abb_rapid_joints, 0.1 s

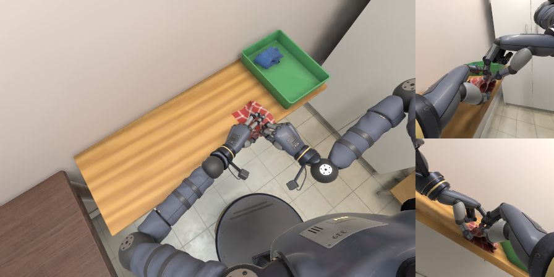R joints 74 33 -126 135 -33 -88 109, 425 -30 62, 63 26 -73, 68 28 68, 0, tips 15 43 123, 22 54 125, 4 52 124, -10 43 56, -22 42 51. L joints 31 45 -68 113 34 -4 40, 438 -16 27, 9 -75 -66, -68 44 -59, 67, tips 15 -37 124, 23 -117 119, 4 -120 123, -10 -40 66, -21 -39 59. Torso joints 637. Base. Camera 228 238 751, 33 -10 -94, -32 -95 -1
T_ROB_R: MoveAbsJ [74.3,33.2,-126.5,134.9,-33.4,-88.2,109.0], vmax, fine, tool0;
T_ROB_R: g_MoveTo 0.0;
T_ROB_R: Set_thumb [15.5,42.9,122.6];
T_ROB_R: Set_index [22.5,54.0,124.8];
T_ROB_R: Set_middle [4.3,51.9,123.9];
T_ROB_R: Set_ring [-10.1,42.8,56.0];
T_ROB_R: Set_little [-21.7,41.6,51.1];
T_ROB_L: MoveAbsJ [31.3,45.4,-67.7,113.0,34.0,-3.8,40.2], vmax, fine, tool0;
T_ROB_L: g_MoveTo 67.0;
T_ROB_L: Set_thumb [14.9,-36.5,124.4];
T_ROB_L: Set_index [22.6,-117.5,119.0];
T_ROB_L: Set_middle [4.0,-119.6,122.8];
T_ROB_L: Set_ring [-9.6,-39.7,66.2];
T_ROB_L: Set_little [-21.4,-38.5,59.1];
Set_torso [637.1];
Set_base [0.0,0.0,0.0];

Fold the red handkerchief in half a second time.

T_ROB_R: MoveAbsJ [71.5,33.7,-124.3,134.2,-34.3,-87.8,107.3], vmax, fine, tool0;
T_ROB_R: Set_thumb [18.8,64.3,112.5];
T_ROB_R: Set_index [20.6,42.1,119.8];
T_ROB_R: Set_middle [4.9,41.7,118.4];
T_ROB_R: Set_ring [-10.3,43.0,55.9];
T_ROB_R: Set_little [-21.1,41.4,51.6];
T_ROB_L: MoveAbsJ [34.5,45.8,-70.1,111.6,34.0,-3.0,39.7], vmax, fine, tool0;
T_ROB_L: g_MoveTo 66.7;
T_ROB_L: Set_thumb [14.9,-35.9,124.4];
T_ROB_L: Set_index [22.6,-117.6,119.0];
T_ROB_L: Set_middle [4.1,-119.6,122.7];
T_ROB_L: Set_ring [-9.6,-39.7,66.4];
T_ROB_L: Set_little [-21.0,-38.7,58.6];
Set_torso [638.4];
